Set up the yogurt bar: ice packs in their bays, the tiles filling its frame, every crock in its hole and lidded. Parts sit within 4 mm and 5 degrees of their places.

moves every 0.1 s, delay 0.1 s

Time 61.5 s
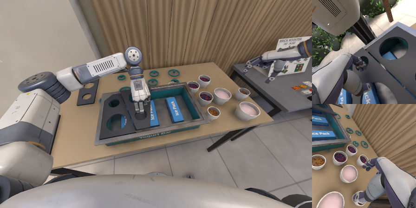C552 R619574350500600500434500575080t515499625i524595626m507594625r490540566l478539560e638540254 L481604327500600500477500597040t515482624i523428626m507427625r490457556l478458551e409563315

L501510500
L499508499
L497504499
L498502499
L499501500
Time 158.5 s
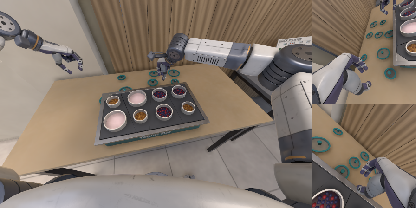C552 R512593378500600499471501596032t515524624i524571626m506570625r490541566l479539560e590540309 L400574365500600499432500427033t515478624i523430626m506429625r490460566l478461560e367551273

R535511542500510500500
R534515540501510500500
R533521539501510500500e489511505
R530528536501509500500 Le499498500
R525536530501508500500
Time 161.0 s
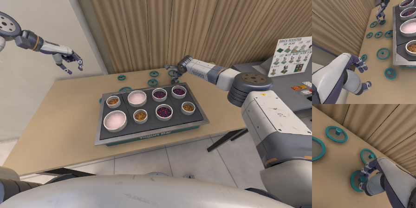C552 R539627409500600500498500600011t515535623i524561625m507560624r490541563l479539557e579561313 L400575365500600499432500427033t515478624i523430626m506429625r490460566l478461560e367551273

R500460495500498501500l501501498
R500452489500496501500t501512496r500500497l500500498
R502450482500493500500t501513496i498492498m500494498l500500498e526470492 Le500501500
R502454474500491499500t502514495r500501497l500500498
R502460465499487500500t502516494i498490497m500493497l500501498
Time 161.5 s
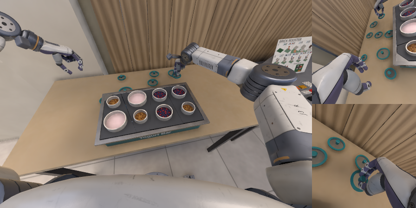C552 R539608405500600501492499600010t515535624i524561625m506559625r490540559l479539554e587551311 L400575365500600499432500427033t515478624i523430626m506429625r490460566l478461560e367551273

R502467458499485500500t502517494m500492497
R503475453499483500500r499501499l500501499
R502481450500481500500r499501499l500501499e538491475
R502487449499481500500e535493474
R502491448499481500500e532496474
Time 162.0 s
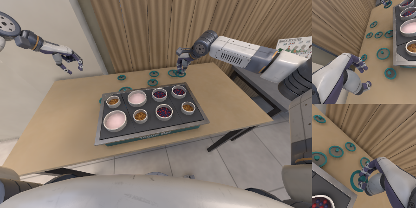C552 R540592384500600501466499594010t515535623i524561625m506559625r490542557l478541551e606543301 L400575365500600499432500427033t515478624i523430626m506429625r490460566l478461560e367551273

R502495449499481500500
R502498450499480501500
R502501452499482501500
R502502455499483500500
R502503455499483500500e519503477
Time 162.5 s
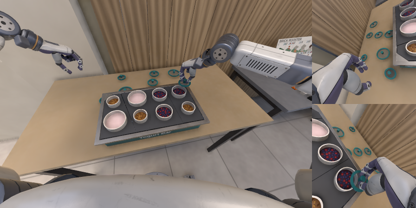C552 R541588356500600501436499576010t515535623i524561625m506559625r490542556l478541551e623544285 L400574365500600499432500427033t515478624i523430626m506429625r490460566l478461560e367551273

R502504454499483500500e519504476
R502505453499482501500e518505475
R502507453499482500500e516505476
R502508462500486500500 Le500499500
R501508475500491500500
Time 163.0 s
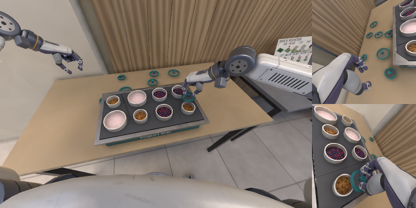C552 R542590332500600501415500553010t515535623i524561625m506559625r490542556l478541551e631545273 L400574365500600499432500427033t515478624i523430626m506429625r490460566l478461560e367551274

R500507487499495500500
hold
hold
hold
R501503500500500501500
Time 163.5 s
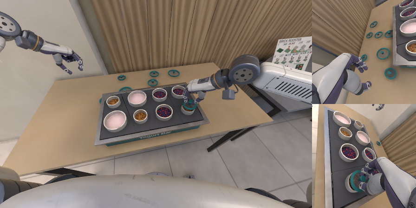C552 R542593327500600501412500548010t515535623i524561625m506559625r490542556l478541551e632547271 L400575365500600499432500427033t515478624i523430626m506429625r490460566l478461560e367551273

R501506499500500502500
R501509499
R500510500t501513496i499492497m500494497r500501499
R500508500t500504499i500497499m500498499r500501500
R500506500t500499500i500501500m500501500r500499500
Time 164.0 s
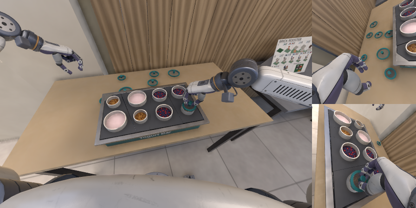C552 R542597327498600500412498548010t515535624i524561625m506559625r490543556l478541551e633549270 L400575365500600499432500427033t515478624i523430626m506429625r490460566l478461560e367551273

Rt500497500i499504500m500503500r500499500
Rt500496500i499505500m500505500
Rt500494500i500505500m500507500r500499504l500500503
Rt500496500i500502500m500505500l500499503
Rm500502500r500499507l501498506
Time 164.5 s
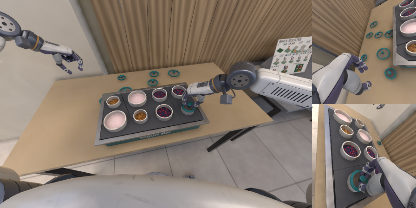C552 R542598327498600500412498548023t515528624i524567625m506566625r490541559l478541553e633549270 L400575365500600499432500427033t515478624i523430626m506429625r490460566l478461560e367551273

R500500500l500499503
R500498500t500497500i500502500m500502500r500500504l500500503 L501502500
R500489500r500500502l500500502 L504513500
R501480500t500496500i500504500m500504500r500500502l501499502 L508526499501499501500
R503479502500501500500l501500501 L513541498501498501500
